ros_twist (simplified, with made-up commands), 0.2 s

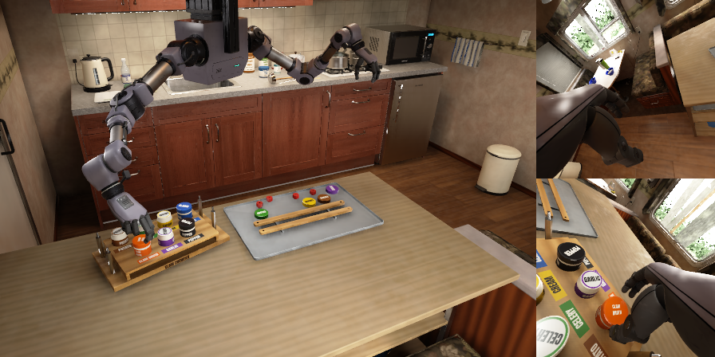R 375 -766 961, 0 0 -100, 100 9 0, 60, tips 15 9 124, 24 84 126, 5 84 125, -11 40 66, -27 38 59. L 539 459 1214, 0 0 -100, -100 -1 0, 66, tips 15 -6 125, 24 -88 125, 5 -87 126, -11 -40 66, -27 -38 59. Base. Camera 1246 -1312 1673, -51 71 -48, 81 59 1

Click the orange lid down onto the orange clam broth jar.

right_twist: {linear: {x: 0.010, y: -0.012, z: 0.038}, angular: {x: 0.00, y: 0.00, z: 0.00}}
right_gripper: {position: 0.059}
right_thumb: {thumb_x: 0.000, thumb_y: 0.000, thumb_z: 0.000}
right_index: {index_x: 0.000, index_y: 0.000, index_z: 0.000}
right_middle: {middle_x: 0.000, middle_y: 0.000, middle_z: 0.000}
right_ring: {ring_x: 0.000, ring_y: 0.000, ring_z: 0.000}
right_little: {little_x: 0.000, little_y: 0.000, little_z: 0.000}
left_twist: {linear: {x: 0.000, y: 0.000, z: 0.000}, angular: {x: 0.00, y: 0.00, z: 0.00}}
left_gripper: {position: 0.066}
left_thumb: {thumb_x: 0.000, thumb_y: 0.000, thumb_z: 0.000}
left_index: {index_x: 0.000, index_y: 0.000, index_z: 0.000}
left_middle: {middle_x: 0.000, middle_y: 0.000, middle_z: 0.000}
left_ring: {ring_x: 0.000, ring_y: 0.000, ring_z: 0.000}
left_little: {little_x: 0.000, little_y: 0.000, little_z: 0.000}
cmd_vel: {linear: {x: 0.000, y: 0.000}, angular: {z: 0.00}}
